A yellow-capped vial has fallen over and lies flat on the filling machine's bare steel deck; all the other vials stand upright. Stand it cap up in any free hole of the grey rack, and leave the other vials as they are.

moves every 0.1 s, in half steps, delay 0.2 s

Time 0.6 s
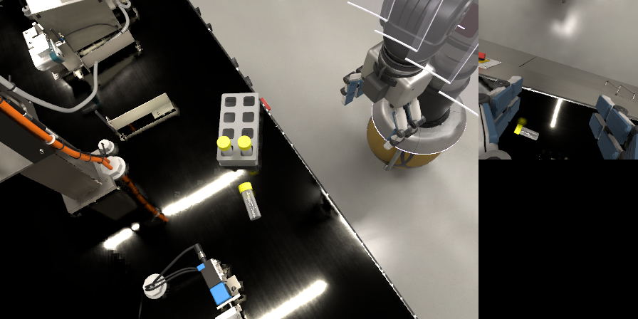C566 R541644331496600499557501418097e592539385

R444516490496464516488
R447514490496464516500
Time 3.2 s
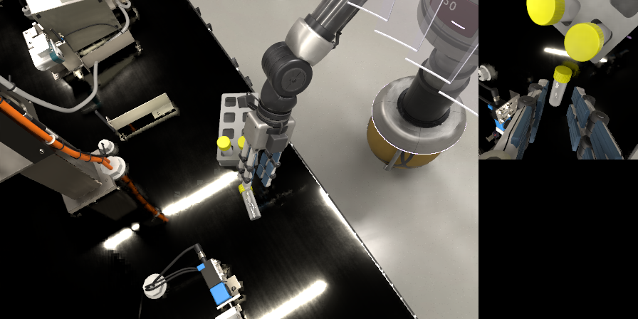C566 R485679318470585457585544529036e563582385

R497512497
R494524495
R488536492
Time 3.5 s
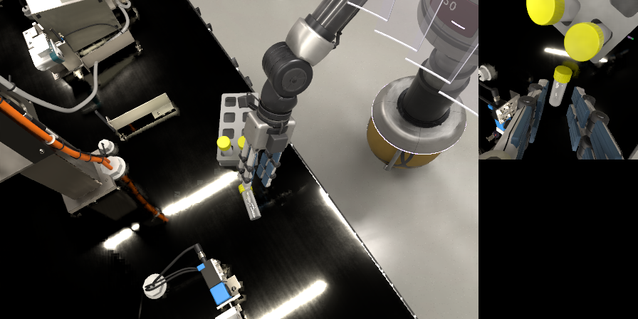C566 R485679318470585457585544528036e563582385

R484542491
R484542491500498500500
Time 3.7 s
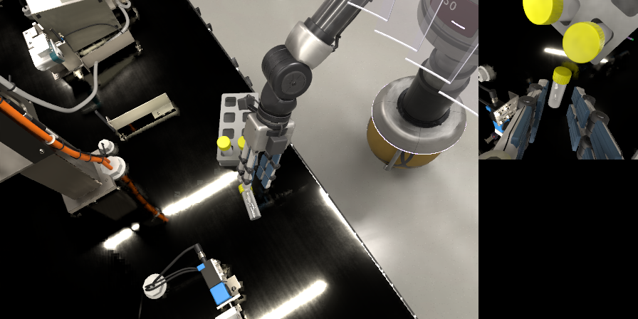C566 R485681317470585457585544528036e563585384

R484534491
R490522493
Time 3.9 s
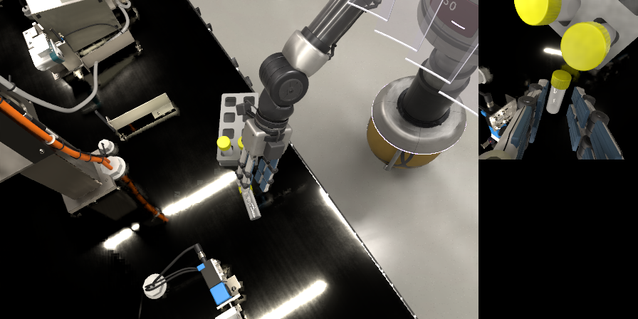C566 R483685316471586457585544529036e562591384

R494514495
R497506497
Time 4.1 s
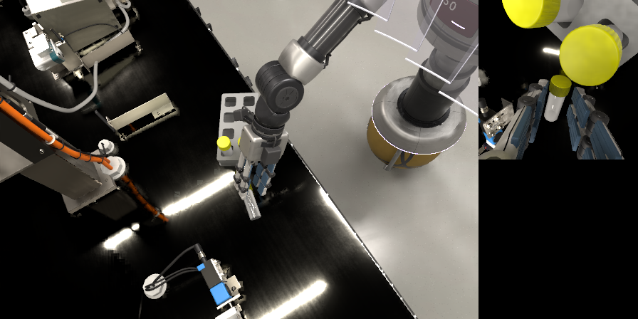C566 R482689315471586457585543529036e562598384

hold
R500502500
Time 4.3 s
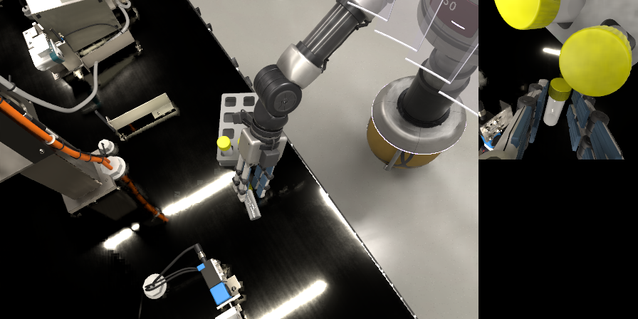C566 R481690315471586457585544529036e562601384

R500502500500500500482
hold
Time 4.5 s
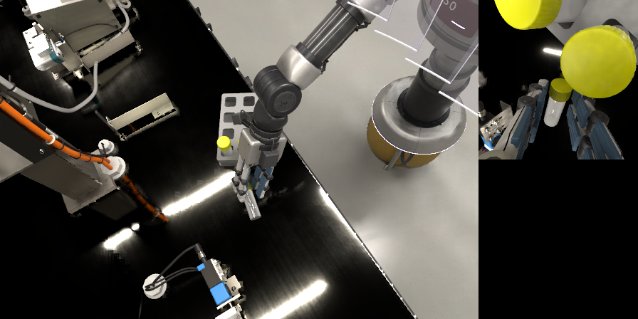C566 R481690315471586457585544529036e562602384

hold
hold
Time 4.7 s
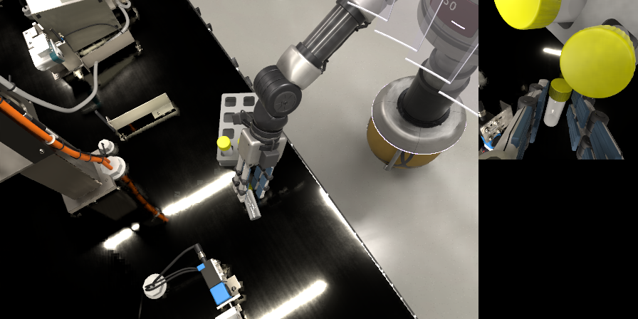C566 R481690315471586457585544529033e562602384

hold
hold
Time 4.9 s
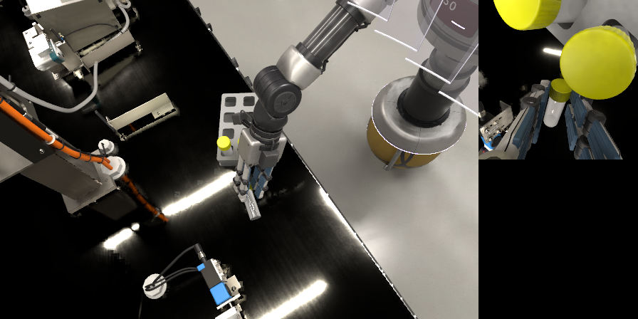C566 R481691315471586457585544529030e562602384

hold
hold
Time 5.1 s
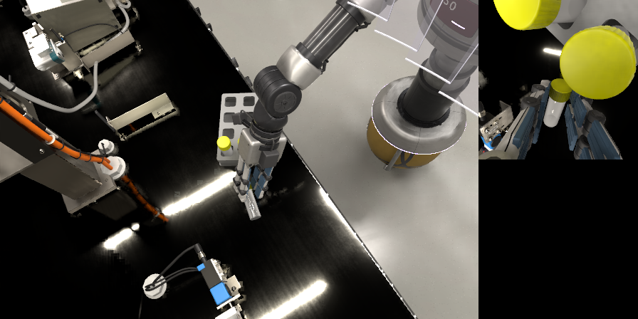C566 R481691315471586457585544529030e562602384

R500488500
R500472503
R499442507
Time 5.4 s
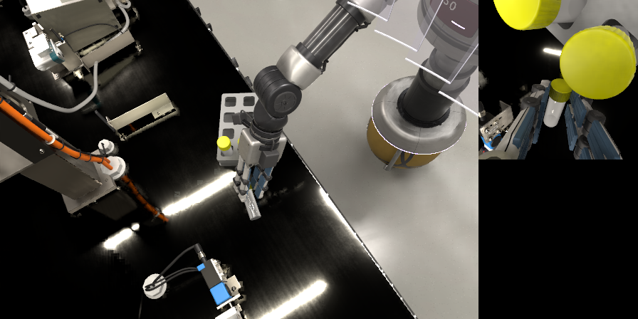C566 R481691315471586457585544529029e562602384

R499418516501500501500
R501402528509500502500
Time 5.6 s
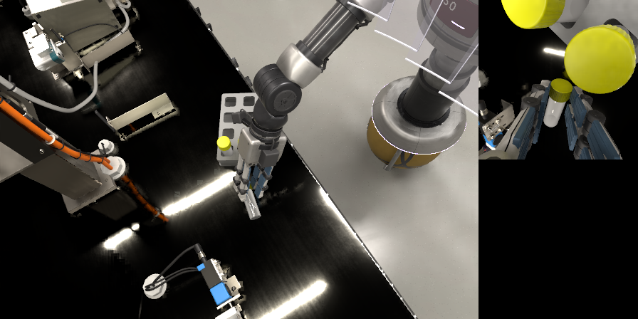C566 R481688315471585457585544529029e562599384

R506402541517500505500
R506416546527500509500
